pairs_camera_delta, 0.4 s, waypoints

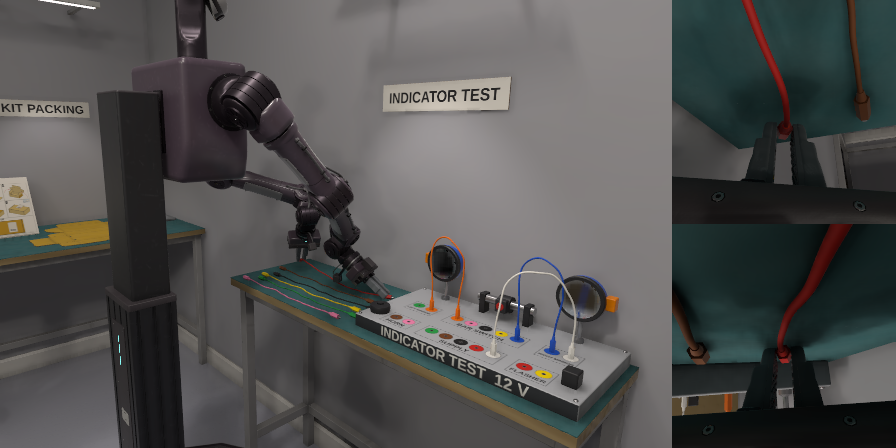R 148 212 1434, 70 68 -23, 46 -18 87, 12. L -128 122 1720, -16 73 67, -96 4 -27, 12. Base. Camera 1316, 1 -98 -21

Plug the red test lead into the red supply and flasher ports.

R: position x=+1 y=+3 z=+1 rotation rx=+1.0 ry=+0.0 rz=+0.1 grip=-12 | L: position x=+1 y=+0 z=+0 rotation rx=+0.0 ry=+0.0 rz=+0.1 grip=-12 | base forward=+0 left=-1 turn_left=+0.0
